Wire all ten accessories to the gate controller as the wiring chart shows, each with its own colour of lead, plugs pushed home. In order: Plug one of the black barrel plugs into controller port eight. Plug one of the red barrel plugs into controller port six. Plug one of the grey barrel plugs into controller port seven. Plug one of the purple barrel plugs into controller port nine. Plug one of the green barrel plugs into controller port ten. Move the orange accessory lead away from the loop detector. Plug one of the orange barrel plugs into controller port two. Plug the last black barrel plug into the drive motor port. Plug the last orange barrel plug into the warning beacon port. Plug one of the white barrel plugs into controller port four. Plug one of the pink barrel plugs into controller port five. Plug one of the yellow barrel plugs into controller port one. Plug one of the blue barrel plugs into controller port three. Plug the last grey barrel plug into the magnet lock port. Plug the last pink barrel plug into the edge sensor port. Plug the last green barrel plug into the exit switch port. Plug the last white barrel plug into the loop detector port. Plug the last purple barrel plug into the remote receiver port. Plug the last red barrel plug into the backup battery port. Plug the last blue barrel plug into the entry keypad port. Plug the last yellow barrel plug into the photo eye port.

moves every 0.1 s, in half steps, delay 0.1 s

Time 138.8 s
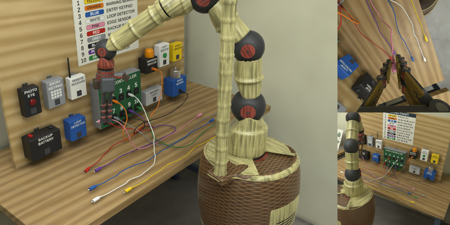C525 R436672627492600498536501407012e533553610

R561444573500530498500
R561454577502528500500
R562462579502528500500
R564474583502528498500
R561484589502528498500
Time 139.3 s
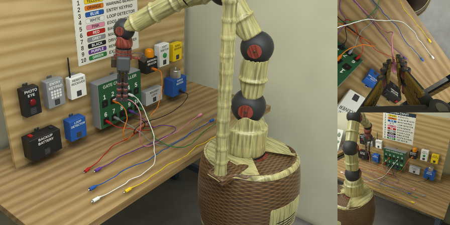C525 R452659646491600499510500400012e548548612

R558496592502528498500
R556504592502530498500
R550512595502530498500
R544520596502528500500
R536528597502528500500
